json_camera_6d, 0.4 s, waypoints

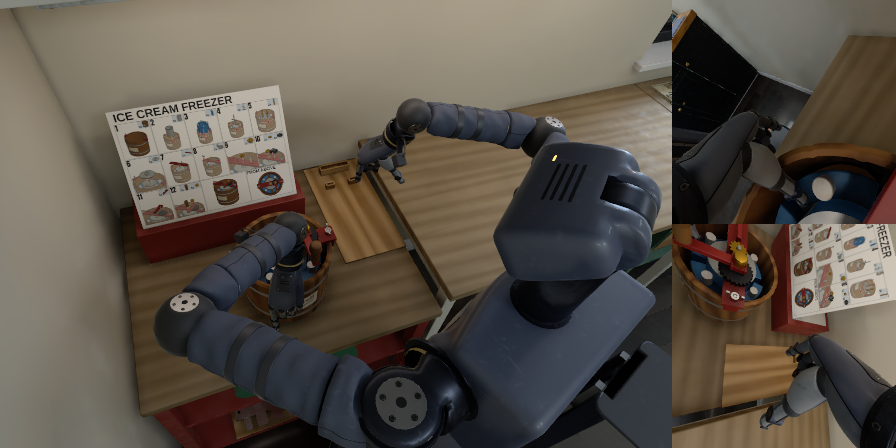R 107 -114 1097, 23 55 80, -95 -6 32, 68, tips 15 -10 124, 15 102 125, 6 44 74, -10 40 66, -21 39 60. L -129 190 1023, -5 46 89, 10 -88 46, 71, tips 15 12 123, 15 -104 124, 6 -44 74, -9 -40 66, -21 -39 60. Base. Camera 1063, 6 -62 -78
{"right": {"position": [0.107, -0.114, 1.097], "rotation": [-0.221, 0.833, -0.507, -0.947, -0.058, 0.316], "gripper": 0.068, "thumb": [0.015, -0.010, 0.124], "index": [0.015, 0.102, 0.125], "middle": [0.006, 0.044, 0.074], "ring": [-0.010, 0.040, 0.066], "little": [-0.021, 0.039, 0.060]}, "left": {"position": [-0.129, 0.190, 1.023], "rotation": [-0.994, -0.109, 0.001, 0.097, -0.884, 0.458], "gripper": 0.071, "thumb": [0.015, 0.012, 0.123], "index": [0.015, -0.104, 0.124], "middle": [0.006, -0.044, 0.074], "ring": [-0.009, -0.040, 0.066], "little": [-0.021, -0.039, 0.060]}, "base": [0.000, 0.000, 0.000]}

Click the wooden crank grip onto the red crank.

{"right": {"position": [0.107, -0.114, 1.097], "rotation": [-0.221, 0.833, -0.507, -0.947, -0.058, 0.316], "gripper": 0.068, "thumb": [0.015, -0.010, 0.124], "index": [0.015, 0.103, 0.124], "middle": [0.006, 0.044, 0.074], "ring": [-0.010, 0.041, 0.065], "little": [-0.021, 0.039, 0.060]}, "left": {"position": [-0.130, 0.193, 1.027], "rotation": [-0.994, -0.108, 0.002, 0.097, -0.882, 0.462], "gripper": 0.058, "thumb": [0.015, 0.009, 0.123], "index": [0.015, -0.103, 0.125], "middle": [0.006, -0.043, 0.075], "ring": [-0.010, -0.040, 0.066], "little": [-0.021, -0.039, 0.060]}, "base": [0.000, 0.000, 0.000]}
